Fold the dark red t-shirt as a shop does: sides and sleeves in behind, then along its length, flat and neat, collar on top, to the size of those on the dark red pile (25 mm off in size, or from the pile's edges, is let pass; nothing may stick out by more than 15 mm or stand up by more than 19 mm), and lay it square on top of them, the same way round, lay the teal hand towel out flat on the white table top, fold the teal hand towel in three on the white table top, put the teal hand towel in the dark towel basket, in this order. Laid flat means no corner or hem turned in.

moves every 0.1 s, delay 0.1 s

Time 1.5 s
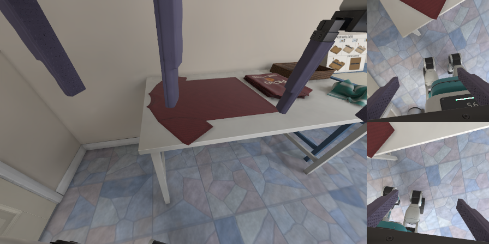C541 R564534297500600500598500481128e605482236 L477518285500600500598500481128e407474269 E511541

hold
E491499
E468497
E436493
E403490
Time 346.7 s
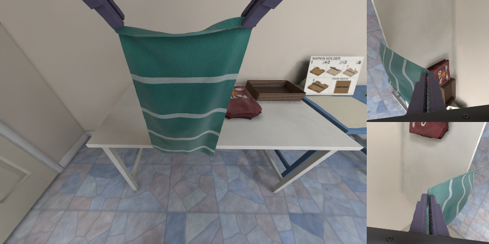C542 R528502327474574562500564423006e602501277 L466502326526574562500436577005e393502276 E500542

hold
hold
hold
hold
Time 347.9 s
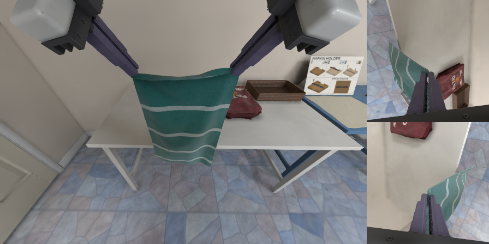C542 R529528328477581554500555417006e607511278 L467528328523581554500445583005e388510277 E500542

R502543504494501499500 L500543504494500501500
R501543504494501499500 L501543504495500501500
R501543504494501499500 L500543504495499501500
R501542504495501499500 L500542505494499501500
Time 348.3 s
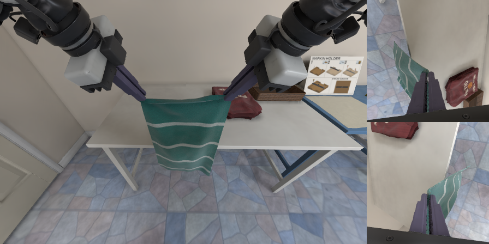C542 R530548329478586546500547412006e610520279 L467548330522586547501452588005e386519278 E500542

R501542505495501499500e504515500 L500542506494500501500
R501543505494501499500 L500542506494500501500
R501544505493500499500 L500544506494499501500
R500545506493500499500 L500545506493499502500
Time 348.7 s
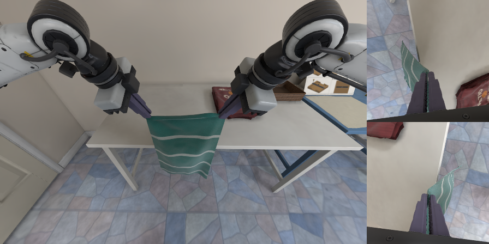C542 R530567332480590539499539408006e611528280 L467567332520590539500461592005e386527280 E500542

R501546507493501498500 L500546507493500502500
R500546508494501498500 L500546508494500502500
R500544509494500498500 L500545508494499502500
R500541509493500498500 L500541509493499502500
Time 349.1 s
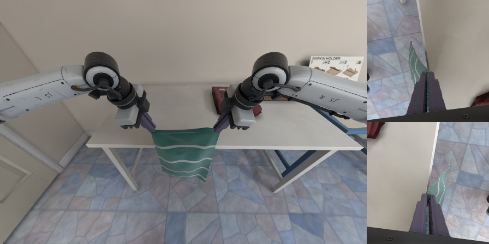C542 R530588335483594529500530404006e609536282 L467588335517594529501470596005e388535283 E500542

R501538510493501499500 L499537510493500502500
R501533512494501499500 L499532511494499501500
R500527513494500498500 L500527513495499501500
R500522514496500498500 L500523515496500502500
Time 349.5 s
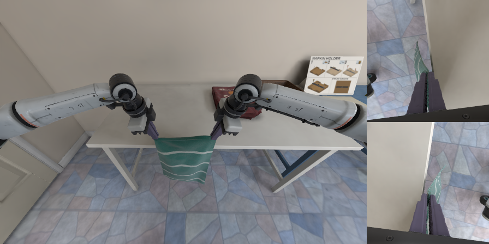C542 R530604340486597519500519402006e604543286 L467603340515597519500481598005e393542286 E500542

R500519516498501499500 L500520517497500501500
R501517520499501499500 L500517519499500501500
R501516522499500499500 L500515522499500501500
R500515524499500499500 L500515524499500501500
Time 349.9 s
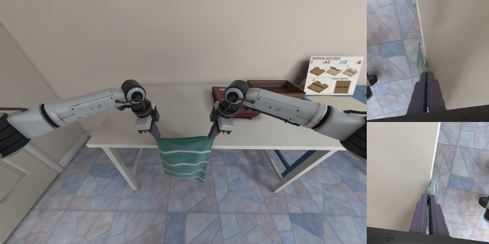C542 R530612348488598515499515401006e598546290 L467612348513598515501485599005e399546290 E500542

R500513526498500499500 L500514526499500501500
R500511528 L500511528499499501500
R500509529499500499500 L500509530499499501500
R501506531 L501506531499500501500
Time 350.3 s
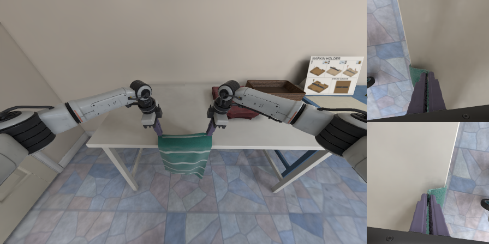C542 R530618360489599512500512401006e588548294 L467618360512599512500488599005e409548294 E500542

R501503531499501499500 L500504530499500501500
R501502519 L499501519
hold
R501499501 L499499501
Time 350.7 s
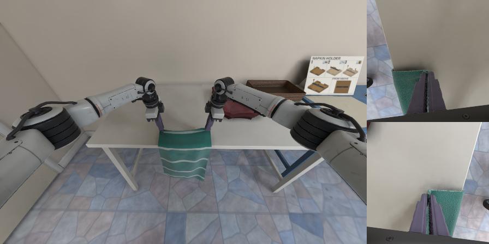C542 R530620369490599510499510400006e576548298 L467620370511599510501490600005e422548298 E500542

R501499501501500500500
R501500501
hold
hold
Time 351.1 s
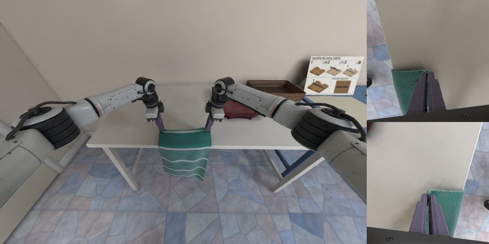C542 R530619370490599511499511401006e576548298 L467620370511599510501489599005e422548298 E500542

hold
hold
B505500500
B513500500
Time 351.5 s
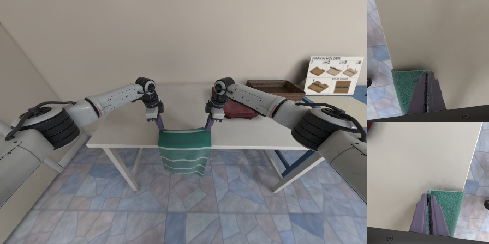C542 R531619370490599511499511401006e576548298 L467619370511599511501489599005e422548298 E500542

B523500500
B533500500
B542500500
B550500500
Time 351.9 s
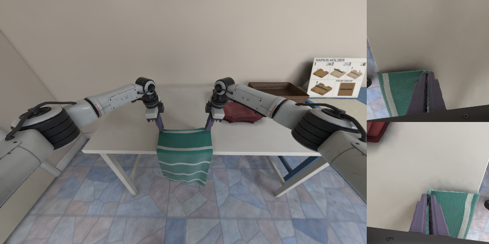C542 R531619370490599511499511401006e576548296 L467619370511599511501489599005e422548296 E500542

B556500500
B560500499
B564500499
B566500500
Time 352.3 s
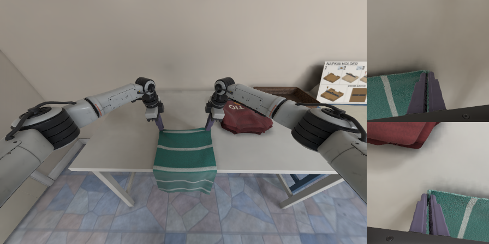C542 R531619370490599511499511401006e576548295 L467619370511599511501489599005e422548295 E500542

B566500500
B565500500
B562500500
B558500500
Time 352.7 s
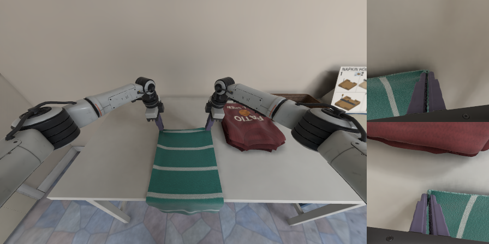C542 R531619370490599511499511401006e576548294 L467620370511599510501489599005e422548295 E500542

B553500500
B546500500
B538500500
B529500500
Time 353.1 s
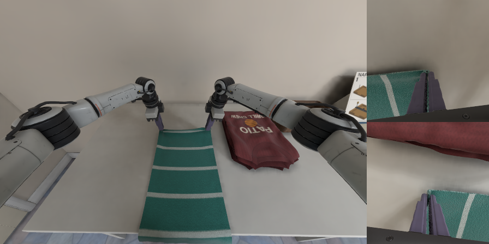C542 R531620369490599510499510401006e576548296 L467620370511599510501490599005e422548296 E500542

B519500500
B509500500
hold
hold
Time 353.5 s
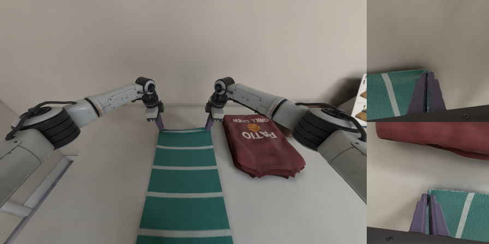C542 R531620369490599510499510401006e576548298 L467620370511599510501490599005e422548298 E500542

hold
hold
hold
hold
R500505502 L500505502
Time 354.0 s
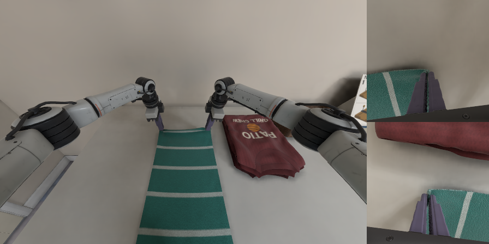C542 R531619370490599511499511401006e576548298 L467620370511599511501489599005e422548298 E500542

R500511504501500500500 L500511505501500500500
R500513505 L500512505
R500511505501500500500 L500510504501500500500
R500509504502500500500 L500509504502500500500
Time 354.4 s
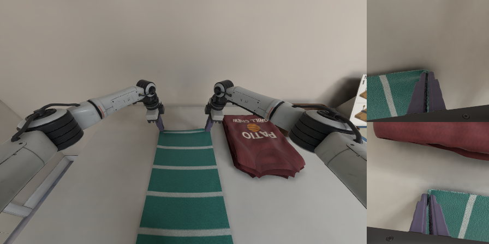C542 R531623371490599511499511401006e575550298 L467623371511599511501489599005e423549298 E500542

R500508503 L500509504
R500506503501501500500 L500507503
R499506503 L501506503501501500500
R500505502501500500500 L500505502
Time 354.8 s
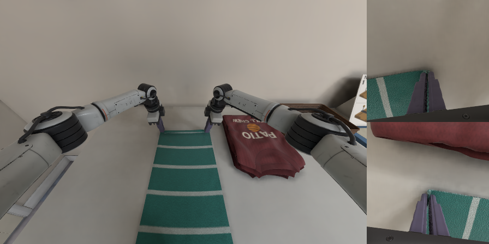C542 R531627372490599513499513401006e573552298 L467627373511599513501487599005e425551298 E500542

R500504501501500500508 L500504501500500500509
R501502501500500500500 L500502501
R500501502500500500514 L500501502500500500515
R500500502501500500500 L500501503501500500500
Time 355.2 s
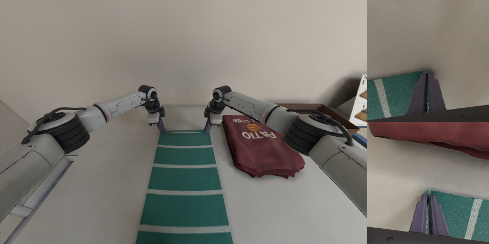C542 R531628373489598514499514401006e573552298 L467628374511599513501486599005e426552298 E500542

R500500502502500500513 L500501502502500500500
R500500503502500500500 L500501502503500500500
R500500504502500500500 L500501503503500500500
R500500505502500500500 L500501505502500500500
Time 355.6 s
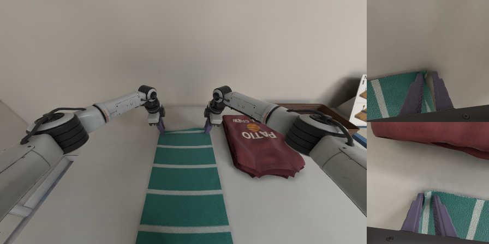C542 R531628374489598516499516401022e573553298 L467628375511598516501484599020e425552298 E500542

R500500505503500500500 L500501506502500500503
R500500507503500500500 L500501508503500500500
R501500508503500500500 L500501508503500500500
R500500508 L500501509503500500500
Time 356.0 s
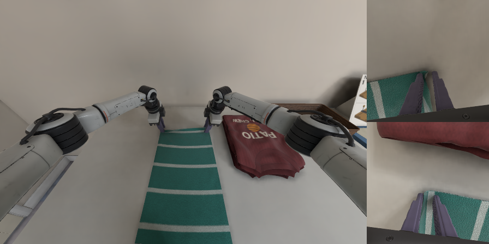C542 R531628377489597520499520402022e574553298 L467628377511597519501480598020e425552298 E500542

R500500509502500499500 L500501509503500500500
R499500509503500500500 L500501509503500500500
R500500508503500500500 L500501509503500500500
R501500507503500500500 L500501509503500500500
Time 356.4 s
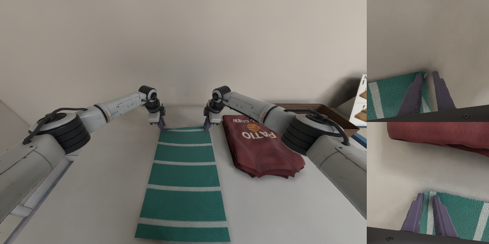C542 R531628380490597524499524403022e572553298 L467628381511597523501476597023e426552298 E500542

R499500507503500500503 L500501507503500500500
R500500505503500500500 L500501505503500500500
R500500503503500500500 L500501504503500500500
hold
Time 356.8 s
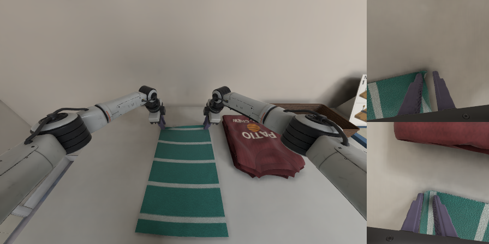C542 R530628383490595528499528404022e572553298 L467628383511596527501473596023e427552298 E500542

R500501501
R500501501500500500497 L500502501
hold
hold
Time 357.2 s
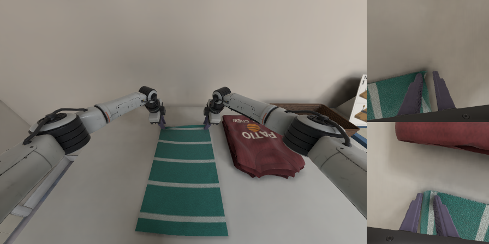C542 R531628384490595530499530404025e573553298 L467628384511595529501471596023e426552298 E500542

R500500500500500500509
hold
hold
hold
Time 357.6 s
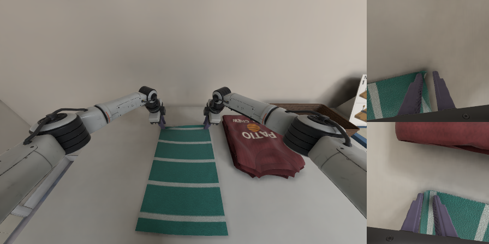C542 R531628383490595530499530405024e573553298 L467628384511595529501471596023e426552298 E500542

hold
R500497500499500500504 L500498500500500500505
R500493500498500500507 L500494500499500500508
R499488500 L500488500
R499484499499500500503 L501483500499500500511
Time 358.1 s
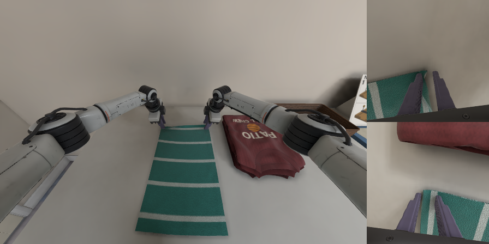C542 R531626383490595528499528404031e572552298 L467626384511595528501472596023e426552298 E500542

R500482499498500500500 L500482499498499500500
R501483499498500500500 L500483499498500500500
R500486496496500500500 L499485497496500500500
R500487493494500500500 L500486494494500500500
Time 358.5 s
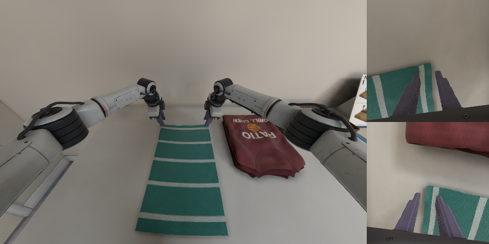C542 R531619383490596526499526403034e572548299 L467619383511596526501474597034e426548299 E500542

R499487490493500500500 L501488490493500500500
R500488488493500500503 L500488487493500500503
R500488485493500500500 L499488485493500501500
R500490484494500500500 L500489485494500501500
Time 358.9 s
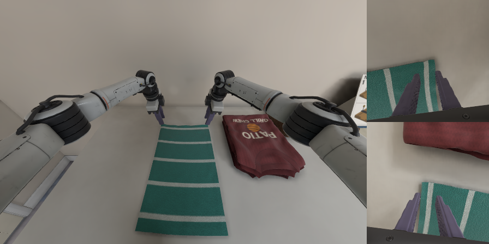C542 R531613379490598517499517401034e570545300 L467613379511598516501484599034e429544300 E500542

R500494490496500500500 L501493490496500500500
R500498497
hold
hold
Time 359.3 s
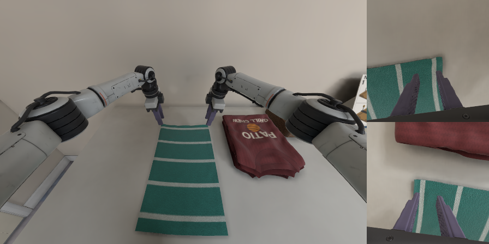C542 R531610374490599511499511401037e571543300 L467610375511599510501490599037e428543300 E500542

hold
hold
R500500500 E500502
E500517
E500539
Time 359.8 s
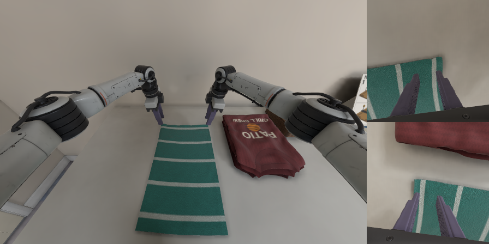C543 R530610375490599510499510401037e570543300 L467610375511599510501490599037e429542300 E500542

E500555
E500551
hold
hold
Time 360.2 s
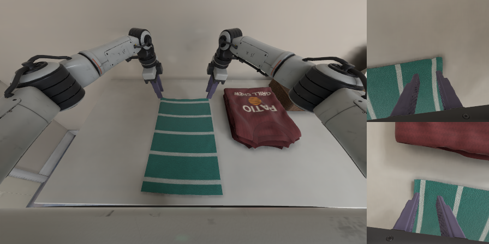C554 R530606378490599510499510401037e570539303 L467606378511599510501490599037e429538303 E500554

hold
hold
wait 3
R499505504500506502500 L501505504500494498500
R498509508500511504500 L502510509500489496500
